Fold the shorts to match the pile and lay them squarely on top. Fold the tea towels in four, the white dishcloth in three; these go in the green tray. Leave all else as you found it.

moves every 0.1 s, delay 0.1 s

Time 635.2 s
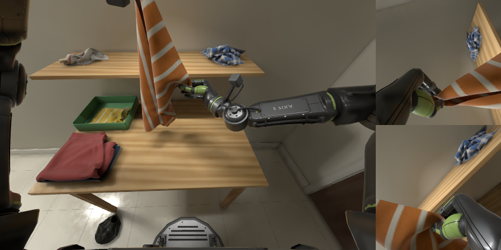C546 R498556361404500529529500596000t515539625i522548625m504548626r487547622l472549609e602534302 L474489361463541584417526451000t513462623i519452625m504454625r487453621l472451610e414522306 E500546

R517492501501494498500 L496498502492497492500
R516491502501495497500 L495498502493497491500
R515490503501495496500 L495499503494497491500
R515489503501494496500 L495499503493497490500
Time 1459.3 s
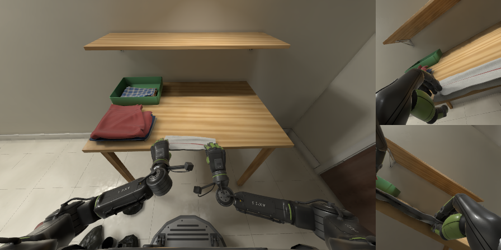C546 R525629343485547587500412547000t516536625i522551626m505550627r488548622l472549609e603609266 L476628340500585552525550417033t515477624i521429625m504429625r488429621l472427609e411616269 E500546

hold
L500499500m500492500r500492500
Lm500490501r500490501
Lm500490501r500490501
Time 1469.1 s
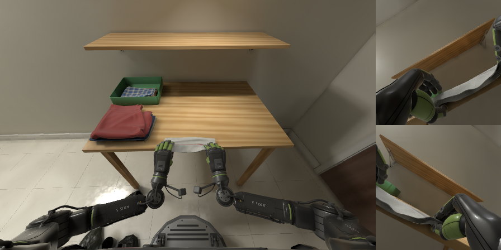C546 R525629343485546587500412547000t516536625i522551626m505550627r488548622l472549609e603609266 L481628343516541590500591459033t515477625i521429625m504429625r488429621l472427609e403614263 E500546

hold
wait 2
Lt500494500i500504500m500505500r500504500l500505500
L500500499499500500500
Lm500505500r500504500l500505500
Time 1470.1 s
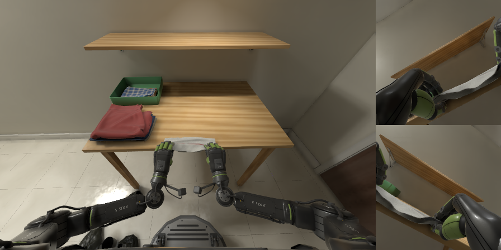C546 R525629343485546587500412547000t516536625i522551626m505550627r488548622l472549609e603609266 L481628342516543589500590456017t515468625i521435625m504438625r488436621l472435609e403614263 E500546

L500500498t500495500i500504500m500505500r500504500l500506500
L500500498499500500500t500495500i500504500m500505500r500504500l500506500
Lt500495500i500504500m500505500r500504500l501506500
L500500499499500500500t500495500i500504501m500506500r500504500l501506500e499497503
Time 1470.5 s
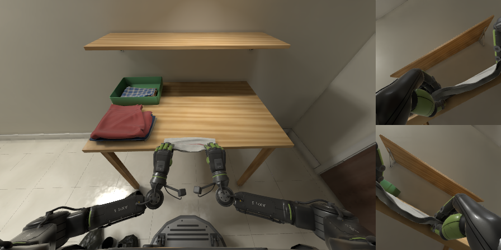C546 R525629343485546587500412547000t516536625i522551626m505550627r488548622l472549609e603609266 L481629342516545588500589454007t515463625i521440625m504443626r488441621l472443610e403614262 E500546

Lt500494499i500504500m500506499r500504500l500506500e499498503
L500501499499500500500t500493499i500506500m500507499r500504500l500505500
Lt500492499i500507499m500507499r500504500
Lt500496499m500503499r500505500
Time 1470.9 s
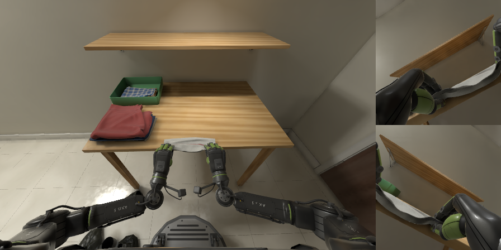C546 R525629343485546587500412547000t516536626i522551626m505550627r488548622l472549609e603609266 L481629341516546587500588453003t514462626i521443626m504446627r488446621l472450610e402613263 E500546

Li500508499m500502498r500505500
Lr500505500
Li500508498r500505499
Lt502483495i499507497m501506497r500503499
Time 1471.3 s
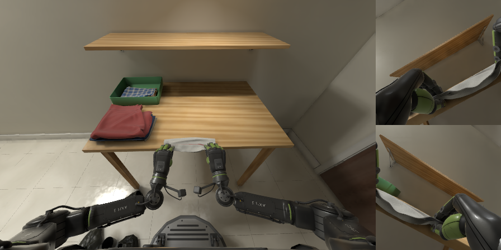C546 R525629343485546587500412547000t516536625i522551626m505550627r488548622l472549609e603609266 L481629341516546587500588453003t514465626i522447626m504446626r487449623l472451610e402613263 E500546

Lt503472490i498512495m501509496r501505498
Lt504464484i498516492m501511495r501506497
hold
hold
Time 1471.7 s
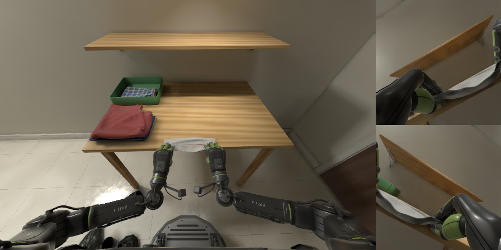C546 R525629343485546587500412547000t516536625i522551626m505550627r488548622l472549609e603609266 L481629341516546587500589454000t514461625i520446626m504446626r487449623l472451610e402613263 E500546

hold
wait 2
R500496500498499501500 L500499500498499500500
R500491500497499501500 L500495500496498500500
R500488501497498500500 L500491500496498499500
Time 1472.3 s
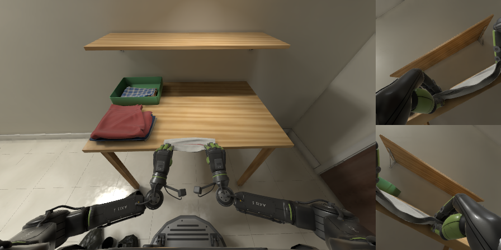C546 R525629343484547587500412548000t516536625i522551626m505550627r488548622l472549609e603609266 L481628341515547587500588453000t513461625i519446626m504446626r487450622l472451610e402613263 E500546

R500487502497498500500 L500489501496498499500
R500487502496499500500 L500487502496499500500
R500486502495500500500 L500486502495500500500
R500485504495500500500 L500485504495500500500
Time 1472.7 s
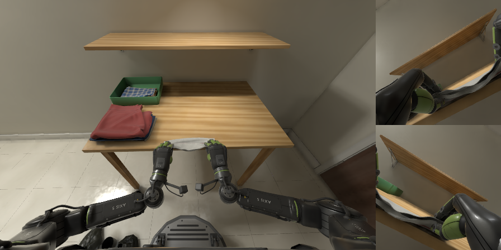C546 R525623343482553583499416554000t516536625i522551626m505550627r488547622l472549609e606606267 L481624342513553584501584446000t513461625i519446626m504447626r488454620l472451610e402613264 E500546

R500485505495500500500 L500485505495500500500
R500485505495500500500e503491510 L500484505494500500500
R500484505494500500500 L500484505494500500500
R499485505495500499500 L499484506495501500500
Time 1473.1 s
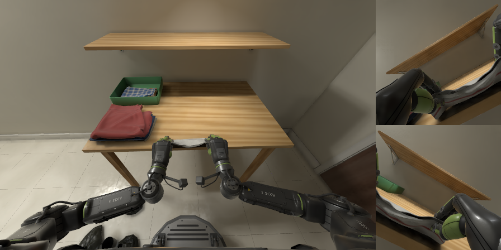C546 R525617345482559578499420560000t516536625i522551626m505550627r488547622l472549609e607602271 L481617344513560579502579439000t513461625i519446626m504447626r488455620l472451610e402611267 E500546

R499485505496500499500 L499485506496501500500
R498485505496501500500 L498486505497500500500
R498486505497501500500 L497486505497500499500e497493510
R497487505497500500500 L497487506497501499500
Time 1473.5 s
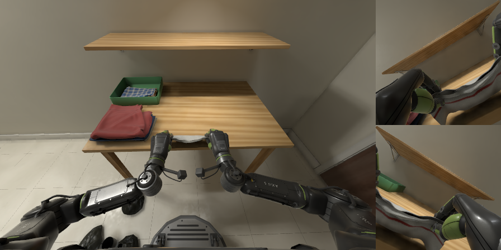C546 R525612347483564575499424565000t516536625i522551626m505550627r488547622l472549609e607601274 L481612346514564575501576435000t513461625i519446626m504447626r488455620l472451610e401609270 E500546

R496487504497500500500 L497487505497501500500
R496488504497501500500 L496488505497500500500
R496489504497500500500 L496489505497500500500
R496490503497500500500 L496490504497501500500
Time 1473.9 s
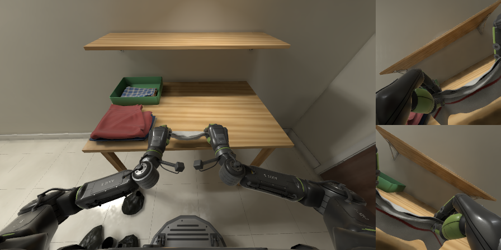C546 R523606350483568571500428569000t516536625i522551626m505550627r488547622l472549609e605599279 L479607349515568572501572431000t513461625i519446626m504447626r488455620l472451610e399605275 E500546

R497490503 L496490504498500500500
R498494502499500500500 L498494502499500500500
hold
R500499499
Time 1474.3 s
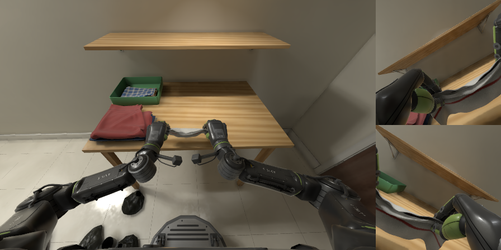C546 R522603351483570569500430571000t516536625i522551626m505550627r488547622l472549609e604599281 L478604350515570569501570429000t514461625i519445626m504447626r488455620l472451610e399603276 E500546

hold
hold
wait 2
R501499499
hold
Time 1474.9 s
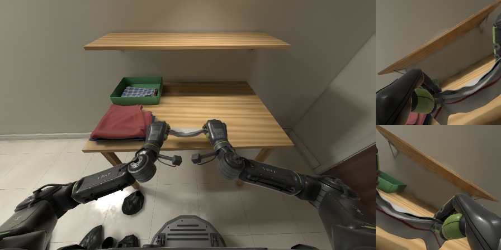C546 R522603351483570569500430571000t516536625i522551626m505550627r488547622l472549609e604599281 L478604350515570570501570429000t514461625i519445626m504447626r488455620l472451610e399604276 E500546

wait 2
R500499499
R500498499
R496494500500501500500 L496494501
R492488501499501500500e490498512 L492488503499501500500
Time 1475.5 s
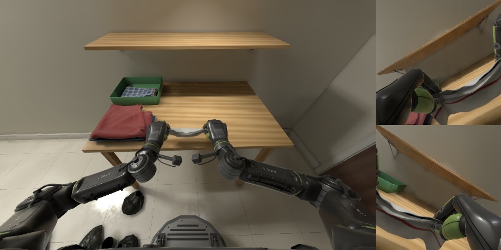C546 R522602351484570570500430571000t516536625i522551626m505550627r488547622l472549609e603599282 L477603351515570570501570429000t514461625i519445626m504447626r488455620l472451610e398603276 E500546

R489485501499501500500e487498515 L489485504498502500500
R488485501499502500500e485500515 L488485504499502500500
R487485501499502500500 L487485504499502500500
R487485501499502500500 L487486504499502500500
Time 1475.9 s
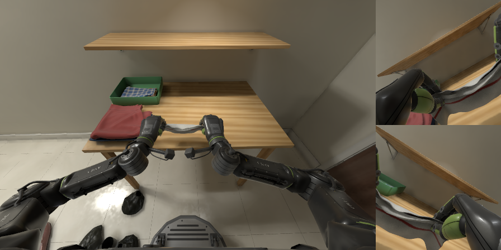C546 R517596352485571569502431572000t516536625i522551626m505550627r488547622l472549609e596599288 L472597353517572568499569427000t514460625i519445626m504447626r488455620l472451610e393597277 E500546

R485487500498502500500 L486487504499502500500
R484488501499502500500 L484489504499502500500
R482489501500503500500 L482489505499503500500
R480490500500503500500 L481490505499503500500e480477491
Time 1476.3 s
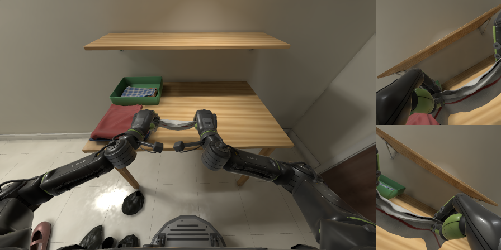C546 R510591353488572568505432573000t516536625i522551626m505550627r488547622l472549609e586600295 L465592355520573566496567426000t514461625i519445626m504447626r488455620l472451610e386589274 E500546

R479491500499503500500e471498515 L480491505500503500500
R480491500500503500500 L479491505500503500500
R480491500500503500500 L479492505500503500500
R479493500500503500500 L480492505500503500500
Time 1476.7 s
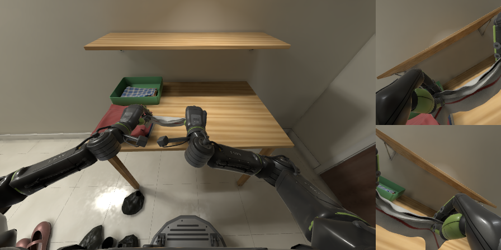C546 R500588353491573568508433573000t516536625i522551626m505550627r488547622l472549609e573599300 L456589358523573564493567426000t514461625i519445626m504447626r488455620l472451610e378579268 E500546

R479494500500503500500 L480494505500503500500
R480495500500503500500 L481494504500503500500
R482495499500502500500e476495507 L482496504500503500500
R482496499500502500500e478494506 L483496504500502501500
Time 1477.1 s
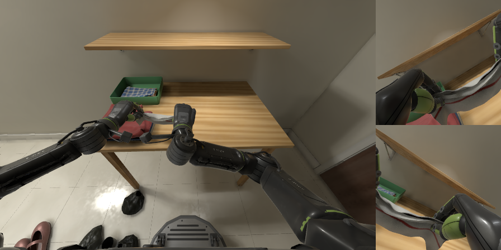C546 R491586354494573568511433573000t516536625i522551626m505550627r488547622l472549609e562598303 L447587360526573563489567427000t514460625i519445626m504447626r488455620l472451610e374572263 E500546

R483497499499502500500 L483497504500502501500
R484498499500502500500 L484498503500502500500
R490498499 L490499501
hold
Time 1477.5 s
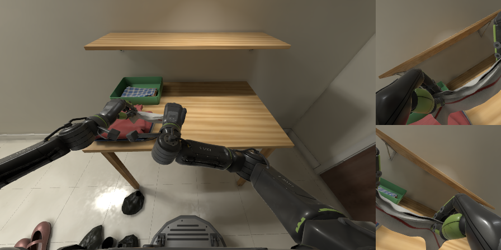C546 R485586354497573568513433573000t516536625i522551626m505550627r488547622l472549609e554597304 L441587362527573562487567427000t514460625i519445626m504447626r488455620l472451610e372568259 E500546

R501499500500500501500
R502499500
hold
hold
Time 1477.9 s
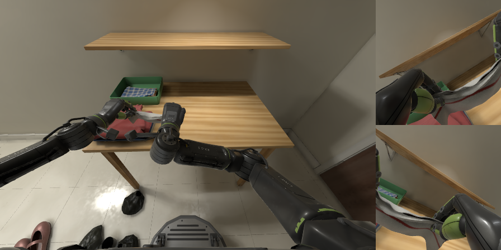C546 R484586354496573568514433573000t516536625i522551626m505550627r488547622l472549609e553597304 L441587362527573562487567427000t514460625i519445626m504447626r488455620l472451610e371568259 E500546

hold
L502498499
R502499499
hold
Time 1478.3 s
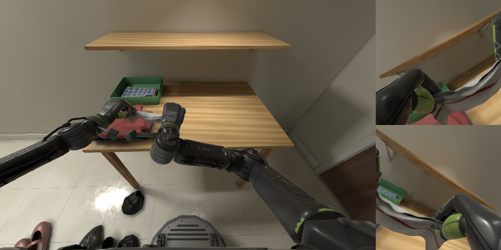C546 R485586354496573568514433573000t516536625i522551626m505550627r488547622l472549609e554597304 L441587362527573562488567427000t514460625i519445626m504447626r488455620l472451610e372568259 E500546

L501499499
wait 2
B501500500
B506501502
B515504506
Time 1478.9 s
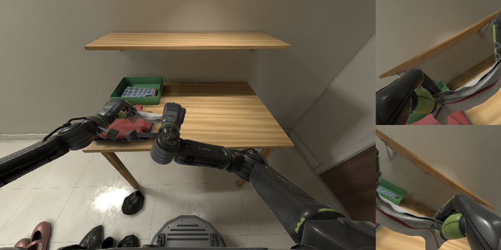C546 R485586354496573568514433573000t516536625i522551626m505550627r488547622l472549609e553597305 L441587362527573562488567427000t514460625i519445626m504447626r488455620l472451610e371568260 E500546

L500500501499501500500 B525507510
B535509514
B543511517
L502500502 B549513519
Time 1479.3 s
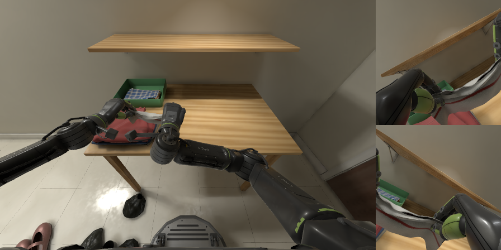C546 R484586354496573568513433573000t516536625i522551626m505550627r488547622l472549609e552597308 L440586362528574562487567427000t514461625i519445626m504447626r488455620l472451610e370568262 E500546

B553514521
B557515522
B559516523
B559516523
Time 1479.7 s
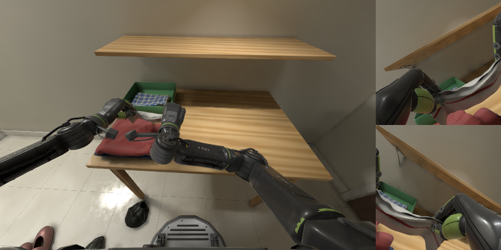C546 R484586354496573568514433573000t516536625i522551626m505550627r488547622l472549609e552597309 L441586362528574562487566426000t514461625i519445626m504447626r488455620l472451610e370568262 E500546

B557515522
R501498498500500500500 B554514521
B547513519
B541511516
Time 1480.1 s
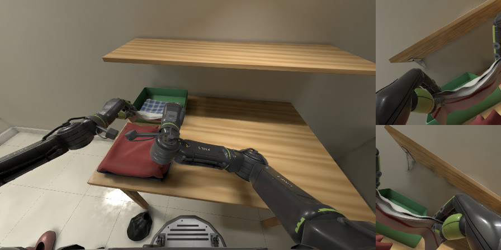C546 R485586354496574567513434573000t516536625i522551626m505550627r488547622l472549609e552597306 L441587361528574561487566426000t514461625i519445626m504447626r488455620l472451610e371567260 E500546

B533509513
B524506510
B514503505
hold
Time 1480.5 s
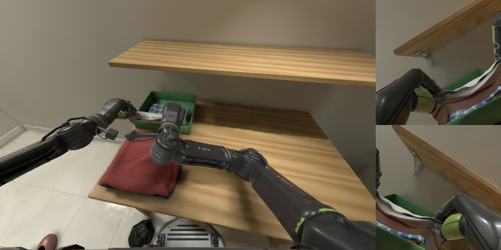C546 R485586353496574567513433573000t516536625i522551626m505550627r488547622l472549609e554597304 L441587361528574561487566426000t514460625i519445626m504447626r488455620l472451610e372567258 E500546

R502498497
hold
hold
hold
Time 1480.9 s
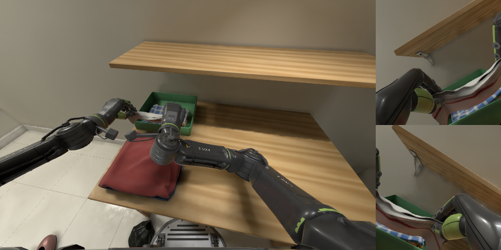C546 R485585354496573568513433573000t516536625i522551626m505550627r488547622l472549609e553597305 L441586361528574562487567427000t514460625i519445626m504447626r488455620l472451610e371567259 E500546

hold
hold
hold
hold
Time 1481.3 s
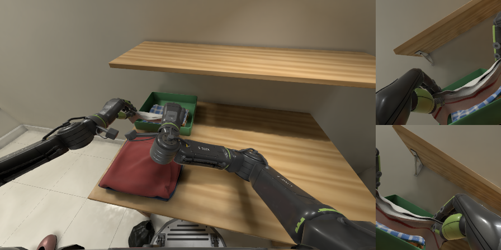C546 R485586354496574568513433573000t516536625i522551626m505550627r488547622l472549609e553597304 L441587362528574562487566426000t514460625i519445626m504447626r488455620l472451610e371568259 E500546

hold
hold
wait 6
R503500505 L502499505
R504501512 L504500511
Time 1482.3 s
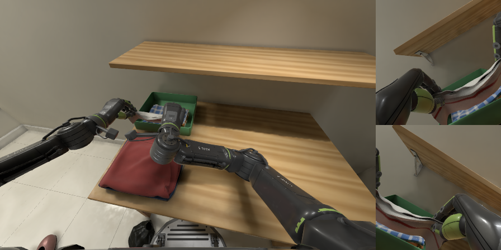C546 R485586354496574568513433573000t516536625i522551626m505550627r488547622l472549609e554597304 L441587362528574562487566426000t514460625i519445626m504447626r488455620l472451610e372568260 E500546

R505501514 L506500513
R505501514500499500500 L506500513500499500500
R505501514 L505499514
R505500515 L505499514501499501500
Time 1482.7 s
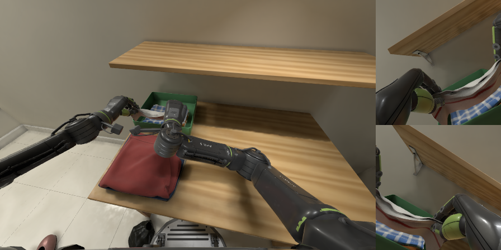C546 R486587361496574567513433574000t516536625i522551626m505550627r488547622l472549609e556597305 L443587368528574561487566426000t514460625i519445626m504447626r488455620l472451610e375572266 E500546

R505501515 L505500514
R505502516501499500500e507495503 L505501515
R505501517 L505501517501499500500
R506501518 L505501518
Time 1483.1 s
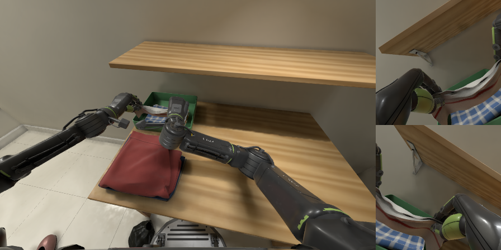C546 R488588368496573568512433573000t516536625i522551626m505550627r488547622l472549609e559595306 L445588375526574562488567426000t514460625i519445626m504447626r488455620l472451610e378575272 E500546

R505502518 L505501518500499500500
R504502518499499500500 L505501518
R504502519 L504501519
R505502520500500501500 L504502520
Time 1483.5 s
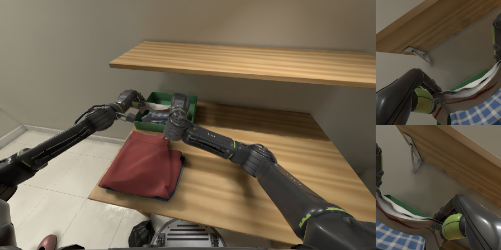C546 R490589377495574567511434574000t516536625i522551626m505550627r488547622l472549609e560594306 L446589384526574563488567426000t514460625i519445626m504447626r488455620l472451610e383578278 E500546

R505502521e500494504 L504502521499500500500
R504503521e500492505 L504503521
R504503520499500500500 L504502521
R504503520 L504503520
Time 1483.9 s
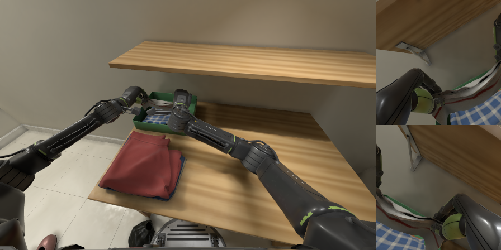C546 R491591387495574567512434574000t516536625i522551626m505550627r488547622l472549609e560591308 L448591393526574562488566426000t514460625i519445626m504447626r488455620l472451610e388578285 E500546

R504502520499500500500 L504503520499500501500
R504502519499500501500 L504502519498500501500
R504502518499500501500 L504502519
R504503518498500500500 L504503518498500500500
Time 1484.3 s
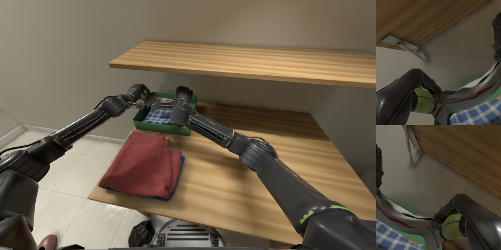C546 R493593396494576565512436576000t516536625i522551626m505550627r488547622l472549609e558589309 L449593403525576560488564424000t514460625i519445626m504447626r488455620l472451610e393577292 E500546

R503503517498500500500 L504503517
R503503516499500501500 L504502516499499501500
R503504514499500501500 L503504514498499501500e512491515
R504504513498500501500 L503505513498500500500
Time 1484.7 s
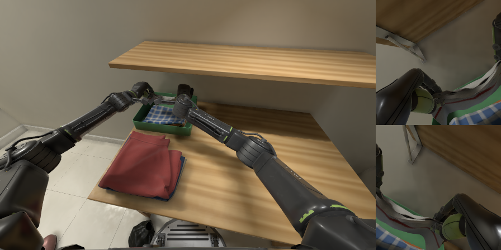C546 R494595403494577563512438577000t516536625i522551626m505550627r488547622l472549609e556587310 L450595410525577558488562423000t514460625i519445626m504447626r488455620l472451610e397575297 E500546

R504505513498500500500 L503505513498500500500
R503506512498500500500 L503507512497500501500
R502507511497500501500e494492503 L503507511497500501500
R503507510 L503507509
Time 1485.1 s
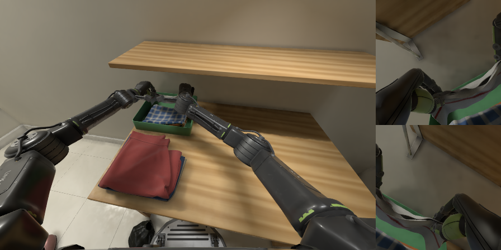C546 R495599410494580560513441580000t516536625i522551626m505550627r488547622l472549609e553584311 L451599417525580555487559420000t514461625i519445626m504447626r488455620l472451610e403570303 E500546

R502504505499500500500 L501504505499499500500
R501500500
hold
L501498498
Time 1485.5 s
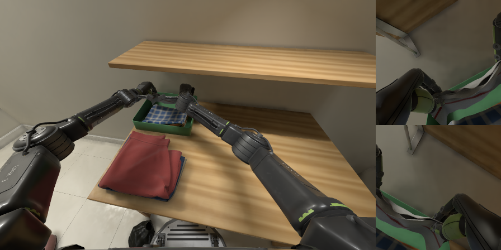C546 R495601412494581559513442581000t516536625i522551626m505550627r488547622l472549609e552583311 L452601419524581554487557419000t514461625i519445626m504447626r488455620l472451610e405569304 E500546

hold
hold
hold
hold
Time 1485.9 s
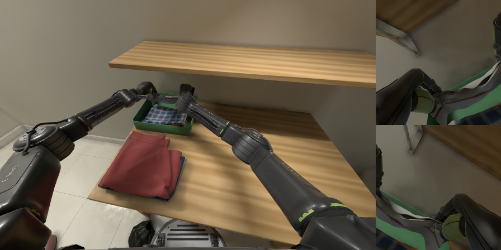C546 R495601412494581559513442581000t516536625i522551626m505550627r488547622l472549609e552583312 L452601419524581554488557419000t514461625i519445626m504447626r488455620l472451610e405569304 E500546

hold
hold
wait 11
R501502498 L501501498
R501505498 L500504497
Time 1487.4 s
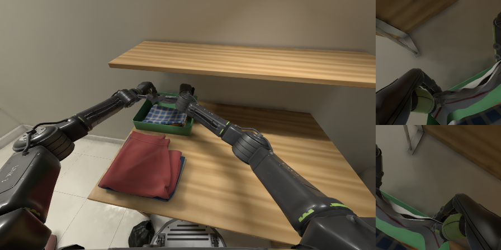C546 R495601412494581559513442581000t516536625i522551626m505550627r488547622l472549609e552584311 L452601419524581554488557419000t514461625i519445626m504447626r488455620l472451610e405570304 E500546

R500505497 L500506497
R500505496 L500506496
R500505495 L500505494
R500505494 L500504493
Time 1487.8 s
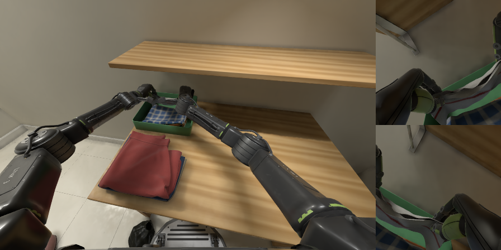C546 R495604410494581559513442581000t516536625i522551626m505550627r488547622l472549609e552585311 L451604417524581554488558419000t514461625i519445626m504447626r488455620l472451610e404572303 E500546

R500505492 L500504492
R500505491 L500504492
R500504491 L500505491
R501504492499500500500 L500504492499500500500
